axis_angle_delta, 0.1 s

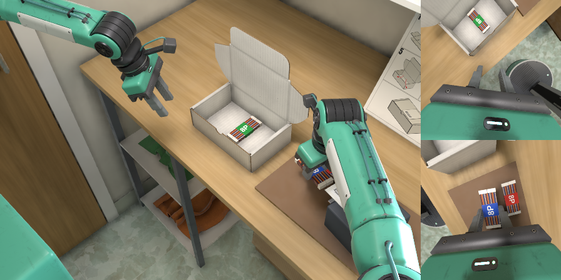R 677 -198 66, 7 19 -98, 96 -29 1, 35. L 548 132 164, 22 -24 -94, -84 -53 -6, 38. Base. Camera 122 -513 909, 42 50 -76, 69 -72 -9

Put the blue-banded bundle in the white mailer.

right position: -0.8 3.8 3.2; rotation: 0.09 0.02 -1.00 11.5; gripper: 2.6
left position: -0.1 0.0 0.0
base: 0.0 0.0 0.0
